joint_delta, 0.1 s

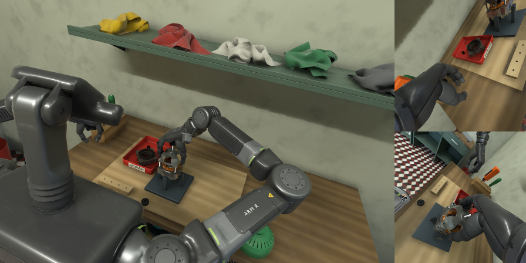R joints 105 37 -84 102 113 -65 -26, 453 -38 163, 1 -1 -100, 2 100 -1, 75, tips 16 3 125, 24 92 126, 6 92 125, -10 43 56, -22 42 51. L joints 86 85 -68 121 93 -62 1, 430 316 124, 0 0 -100, -82 57 0, 22, tips 15 -28 124, 24 -65 125, 6 -65 125, -10 -40 66, -22 -39 60. Torso joints 201. Base. Camera -126 -300 711, 79 24 -56, 36 -93 11

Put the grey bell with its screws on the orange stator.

R499502500500500499498485t501518500i499492500m500489499r500499500l501500500 L500500500500500500500501t500501500i500500500m500499500r500500500l500500500 B500500500
